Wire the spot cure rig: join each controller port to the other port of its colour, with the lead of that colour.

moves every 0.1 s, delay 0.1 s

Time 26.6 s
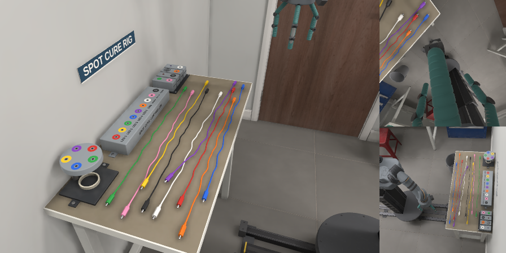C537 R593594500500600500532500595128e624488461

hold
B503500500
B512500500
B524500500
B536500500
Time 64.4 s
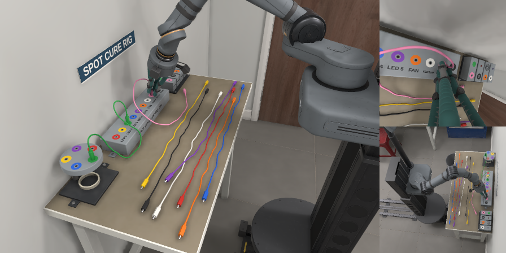C537 R463638490469589534441454566016e527530464

hold
hold
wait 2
R499499501501500500510
R499499501501500500507
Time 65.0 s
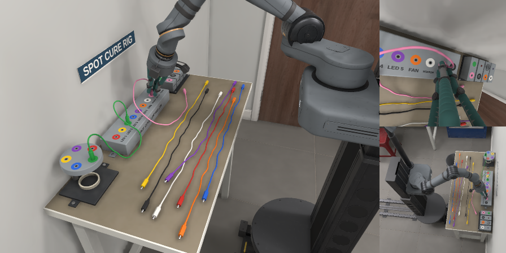C537 R463638490470589533440455566016e526529464

hold
hold
R503492497501499499500e505496498
R508479492504498497500e511489492
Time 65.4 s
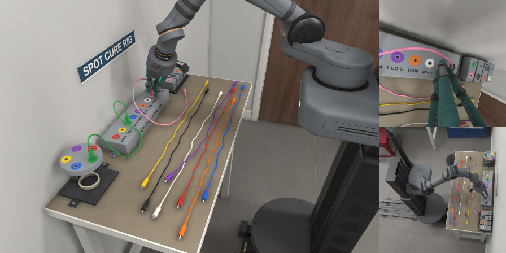C537 R463638490470589534440454566023e526529464

R515465487507496494500e513477484
R524454483510494491500
R534454486512493489500
R547461495513492489500
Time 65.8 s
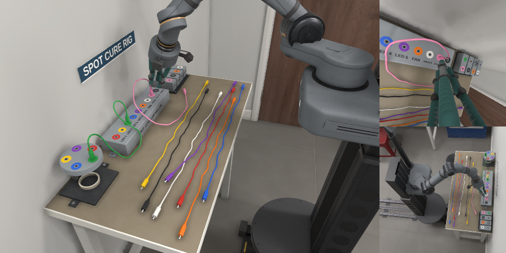C537 R469623486474588541433454558023e533520458

R549485511513493489500
R541518528513493488500
R526543536513493488500
R513554534513493488500
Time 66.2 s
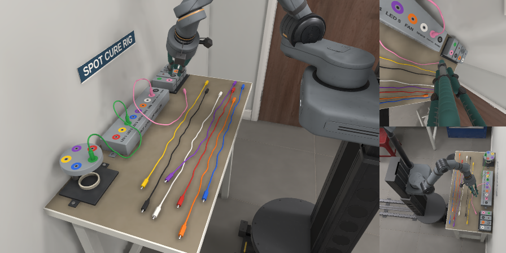C537 R488617489482582554420456540023e541514455

R506550526512494490500
R501540517511494491500
R499526510507495494500
R499512504
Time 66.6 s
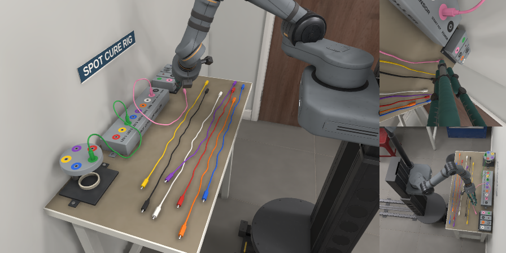C537 R492638501489573567410464525023e527531455

R500503501
R500501500500500500500
hold
hold
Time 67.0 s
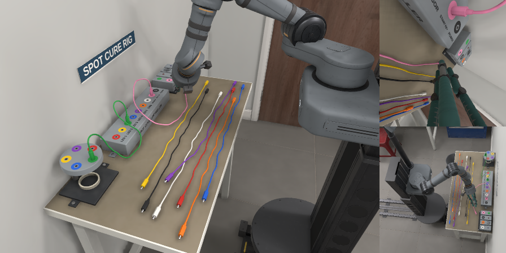C537 R492641503489572569409465522023e524535455

hold
hold
R502504508508500501500
R504509517515500503500
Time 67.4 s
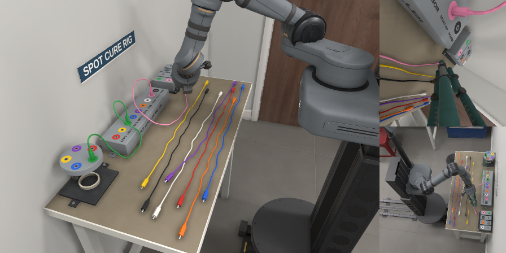C537 R491641502489572569409465522023e524535455

R504514522518500504500
R504516524518500503500
R503518521514500502500
R501518516509500502497
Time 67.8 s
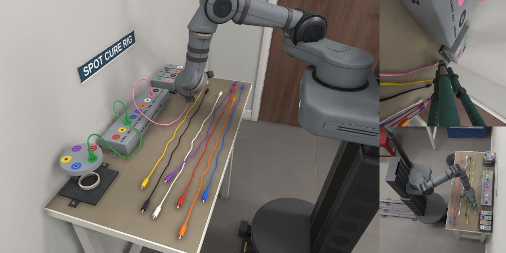C537 R493647511487553584410458513023e519551452

R501514509505500501500
R501509503501500500490
R500505500500499500500
R499504500
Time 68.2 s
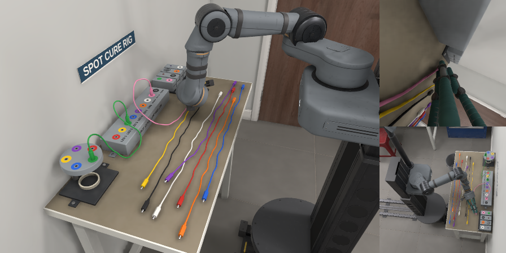C537 R494652516487545588411455509017e516562452

hold
R499504500499500500496
hold
hold
R499498501490506505490
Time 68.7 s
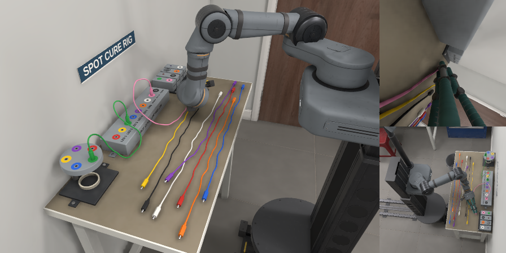C537 R494652516486544589411455509016e516562452

R499491502482513511500
R501483502479517514500
R501477502479517514500
R500473502479517513500
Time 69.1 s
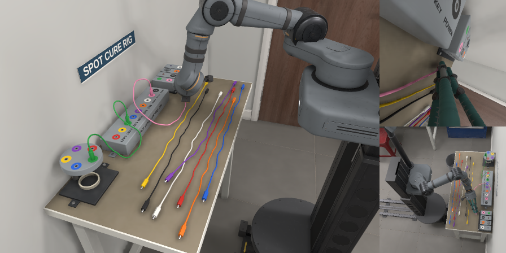C537 R494649516492560580421447532015e520549459

R500472504479517513500
R499470504480516513500
R498469504480516513500e531465526
R497469504479517513500
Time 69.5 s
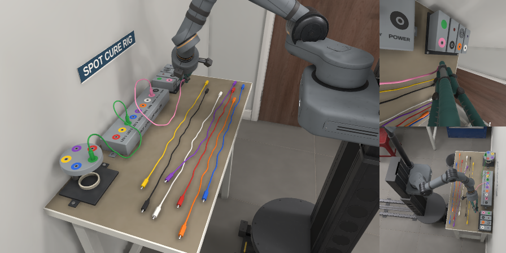C537 R494637517495580559444449565015e531529471

R494469506479517514500
R491471507480516514500
R488474508480516513500
R483481510479516514500
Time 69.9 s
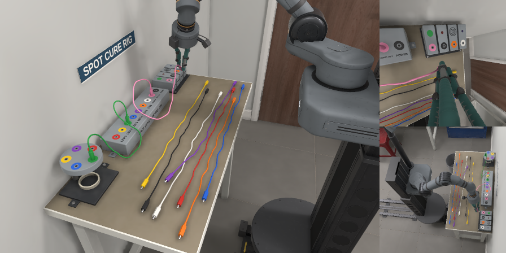C537 R491623520489593534474464590015e543518481

R478492511480516514500
R480507510480516514500
R484520507480516514500
R490525504479516515500
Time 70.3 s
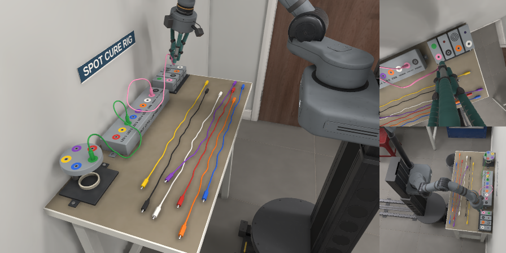C537 R483620524476597510502491600015e547520492

R495524502480516514500
R498519502486512511500
R499514500492507507500
R500509499496503503500
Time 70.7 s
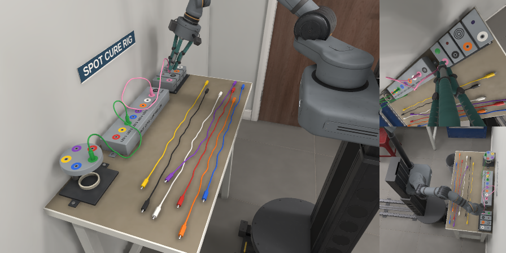C537 R480629525458591492523519595015e550528503

hold
R500502499
hold
hold
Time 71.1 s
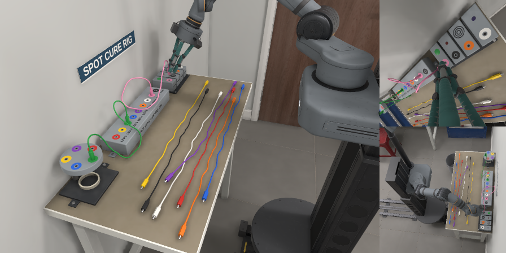C537 R480632525456589490525523594015e551530505

hold
hold
R500504500
R500508500
R499509500
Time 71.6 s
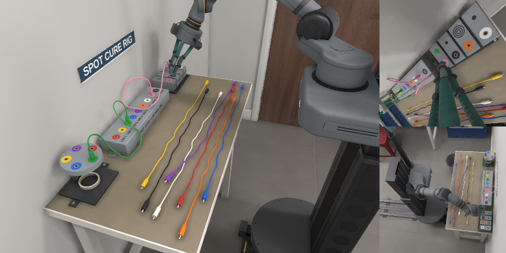C537 R480633525456589490525523594015e551531505

R500508500
R500507500
R500507500
R501508500
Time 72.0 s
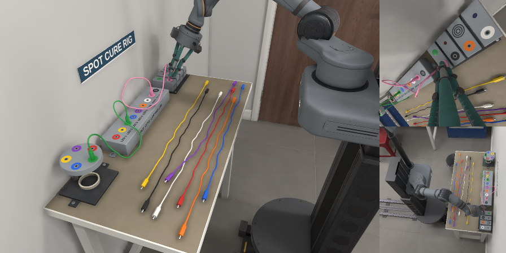C537 R480637525456589490525523594015e550533506

R501510500
R502513500
R502514501500500499500
R502515501
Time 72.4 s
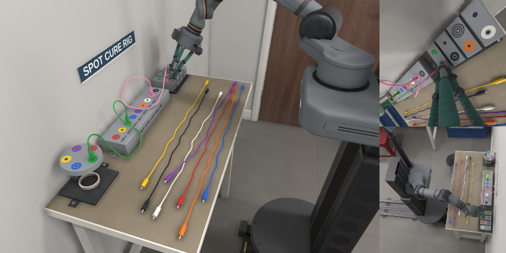C537 R480638525454588490525524594015e550535507

R502515500
hold
hold
R501507499
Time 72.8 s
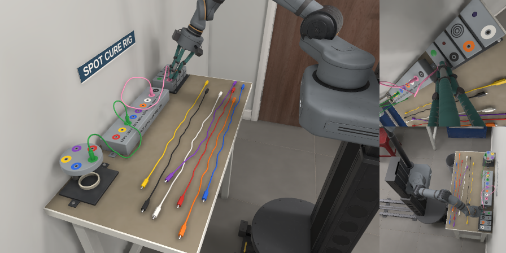C537 R480639525453588490525524594015e551536507

R500503499500500497507
R500500499
R499498499
hold
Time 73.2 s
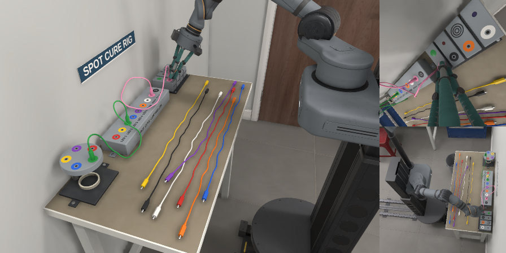C537 R480639525455589490526523594016e550535506

hold
R500498499500500501510
R500498499500500501508
hold
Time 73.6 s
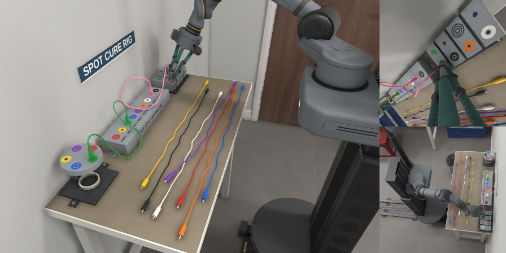C537 R480638525455589490525523594023e550534506

hold
R501499501
R505489501
R511479500499500499500
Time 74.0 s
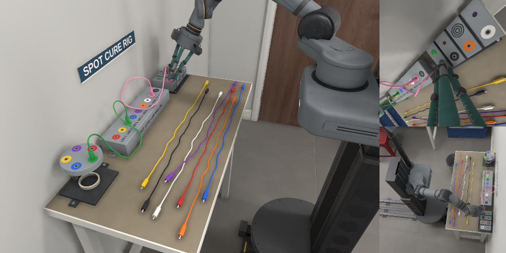C537 R481637525455589490525523594024e550534506

R515471497497499499500
R516468492494499498500
R517466481493498497500
R516466468493498497500
